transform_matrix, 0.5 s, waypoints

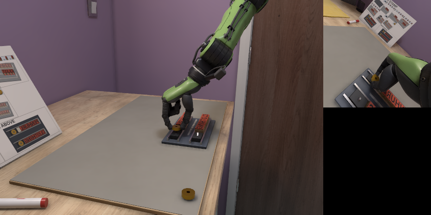R 280 -431 53, -1 -1 -100, 82 -57 0, 10, tips 16 29 124, 15 63 125, 7 45 63, -10 43 56. Base. Camera 711 135 320, -53 -79 -29, -83 56 0
matrix: 0.573 0.819 -0.009 0.280 0.819 -0.573 -0.006 -0.431 -0.009 -0.004 -1.000 0.053; gripper: 0.010; thumb: 0.016 0.029 0.124; index: 0.015 0.063 0.125; middle: 0.007 0.045 0.063; ring: -0.010 0.043 0.056
base: 0.000 0.000 0.000

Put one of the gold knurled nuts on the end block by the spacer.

matrix: 0.554 0.832 -0.008 0.281 0.832 -0.554 -0.006 -0.432 -0.009 -0.004 -1.000 0.048; gripper: 0.000; thumb: 0.019 0.049 0.118; index: 0.018 0.044 0.119
